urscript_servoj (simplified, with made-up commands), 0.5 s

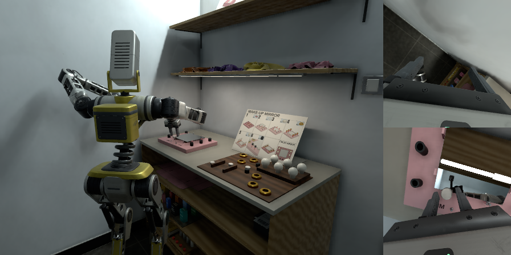R joints 70 27 -74 85 -124 90 71, 550 -133 71, 28 -9 -96, -29 -96 0, 40. L joints 139 44 -144 122 -84 74 -48, 393 287 168, 12 32 -94, 94 -34 0, 110. Torso joints 386. Base. Camera -1018 -482 493, 96 14 -22, 14 -99 -1
right: servoj([1.2266, 0.4654, -1.2904, 1.4801, -2.1719, 1.5636, 1.2398])
right: rq_move(162)
left: servoj([2.4212, 0.7706, -2.5141, 2.1274, -1.4698, 1.2941, -0.8360])
left: rq_move(0)
set_torso([0.386])
set_base([0.000, 0.000, 0.0000])

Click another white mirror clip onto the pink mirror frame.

right: servoj([1.2099, 0.7090, -1.2673, 1.7067, -2.1156, 1.4700, 0.9637])
set_base([0.000, 0.000, -0.0001])
